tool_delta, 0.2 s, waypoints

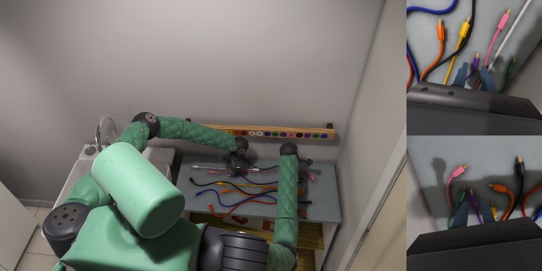R 328 1483 1029, 27 96 -4, -15 0 -99, 28. L 4 1481 1088, -18 98 -2, -8 0 100, 29. Camera 1534, -8 73 67, 99 11 0

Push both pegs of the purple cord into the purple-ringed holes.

R497498511 L498502512500499500493
